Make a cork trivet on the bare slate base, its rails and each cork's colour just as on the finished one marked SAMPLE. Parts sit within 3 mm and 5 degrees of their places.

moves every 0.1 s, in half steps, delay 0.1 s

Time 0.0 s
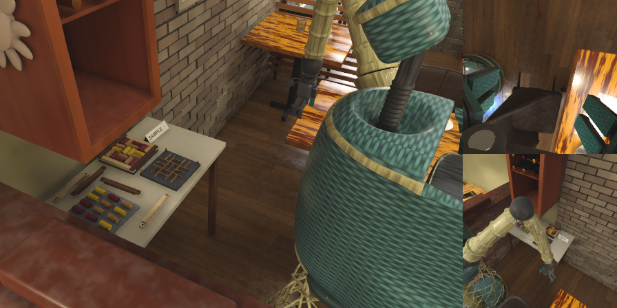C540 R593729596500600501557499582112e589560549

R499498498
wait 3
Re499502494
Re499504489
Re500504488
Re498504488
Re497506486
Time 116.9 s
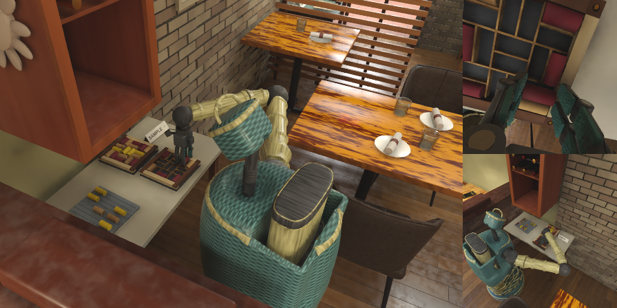C540 R461789580499600500548501588048e568736634

hold
R501502497499500498510
R501502497499500498506
R500500500
hold
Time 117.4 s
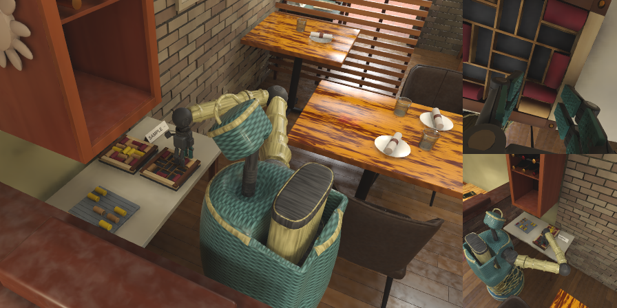C540 R461791579500600499548501588054e568736634

R500496500
R499486498
R496476493500498500500
R481470474501490502500e467492502
R465472451501478502506
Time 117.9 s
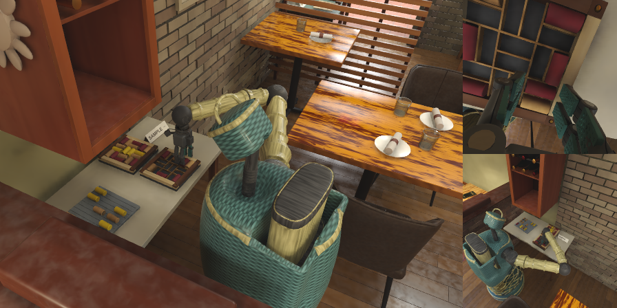C540 R460787578500600499547501589054e568735634

R447484426500466500500
R436494410499458498500e381478498
R431500405500454500500e373482491
R431502405500450500500e372486485
R433502404500448500500e370488477
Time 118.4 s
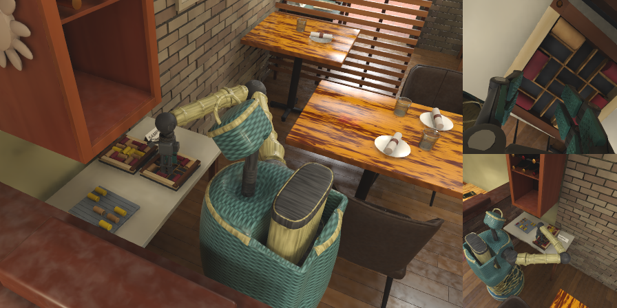C540 R445784557500600499512501599060e541730634

R432504403498448501500e373492471
R430504404498448501500e377494466
R432502403499446503500e377496457
R432504403499446503500e381502452
R433504404500446500500e386500448
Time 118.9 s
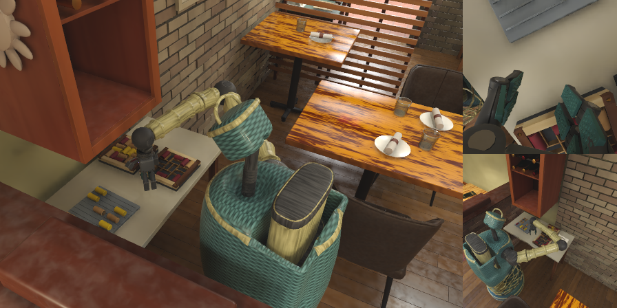C540 R426785530500600499463501593060e506727625

R432504407500448500500e388502440
R431502405499450503500e395504436
R431502405499452503500e401506433
R434502411499456503500e409506431
R443502424498464501500e426504438
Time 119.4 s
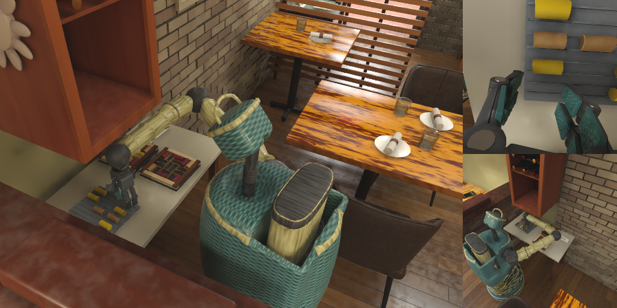C540 R408786505501600500424501565060e475728608

R457502441498474501500e447502451
R471500463499484503500e467502468
R484500479499492503500e482504483
R494500492e492506493
Re500500500
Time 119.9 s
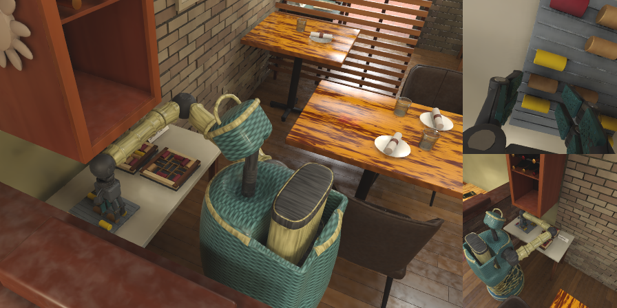C540 R399786493500600499414501550060e462728596

hold
hold
R500510500
R498522501
R498528501e495520498
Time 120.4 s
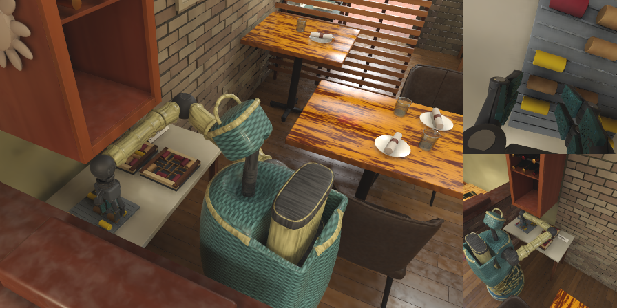C540 R399788493500600499414500551060e462729596

R500524500
R502516499
R500506500500500500479
R499502498
hold
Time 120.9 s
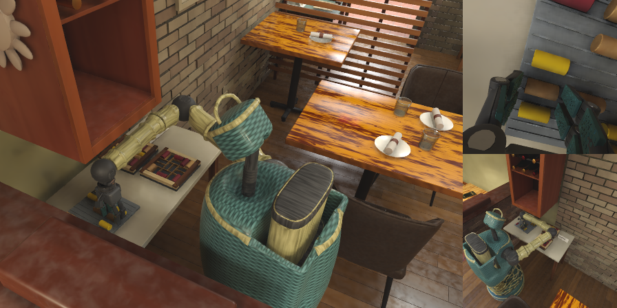C540 R399792493500600499414501551054e461732596

R500500500
R500498500
R500486500
R501470502
R507452512500504500500e513478507
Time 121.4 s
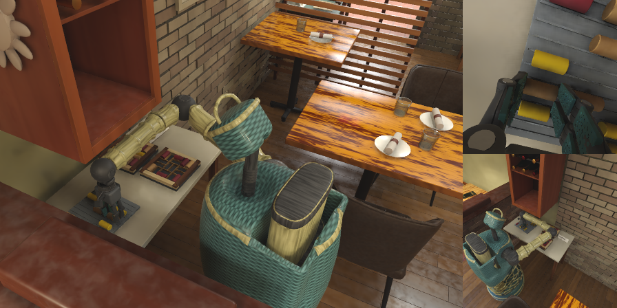C540 R399791493500600499414501551048e461731596

R516444530500510500500e526478518
R530454564500524500500e556476545
R545472592500538500500e580484564
R552492609499546498500e596494573
R552502610501550497500e599498570
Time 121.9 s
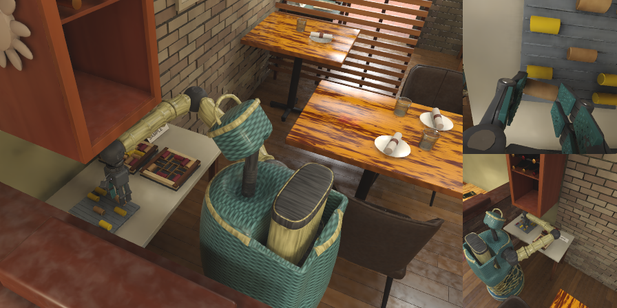C540 R406780508499600499427500568048e473725605

R552504610501554497500e603502565
R552504610502556499500e607504560
R552506610500556500500e612508556
R553506608500556500500e612506549
R553504608501556497500e614504543
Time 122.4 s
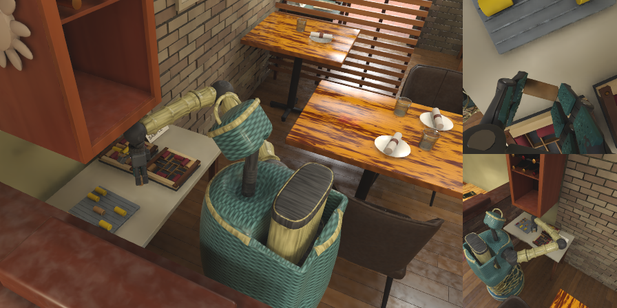C540 R421781539499600499470501595048e503726623

R551504609501558497500e612508535
R551504611502556499500e611512529
R552504610502554499500e611514525
R553504608502550499500e607512517
R549504603502546499500e600514512
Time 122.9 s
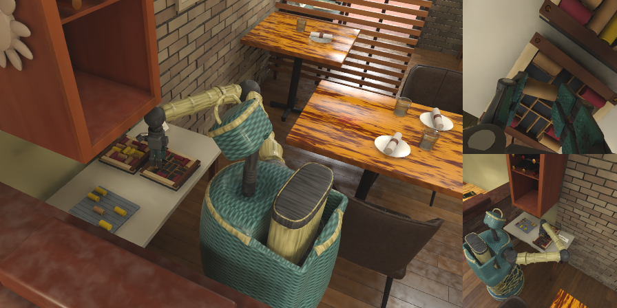C540 R435782569499600499522501598048e534729633

R542504586502538499500e581512507
R531502567501528497500e562512505
R519502544502516499500
R511500526500508500500
R505500509500504500500
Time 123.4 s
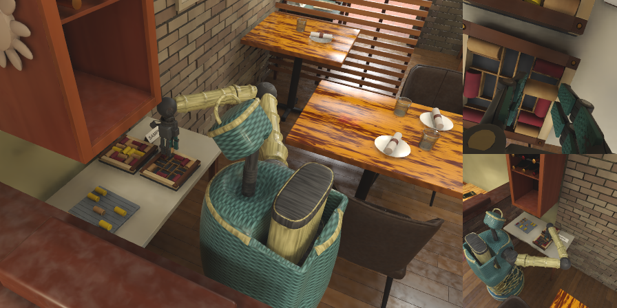C540 R444783588500600499547501588048e554733635

hold
R499500498
hold
R500500500
R497512499
R497526499
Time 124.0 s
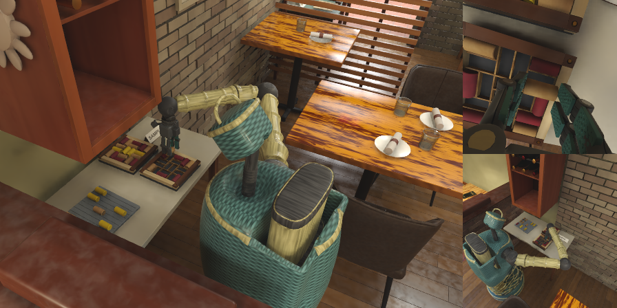C540 R445783588500600499548501588048e556733635

R497530499
R499526498
R501518497
R500512500
hold
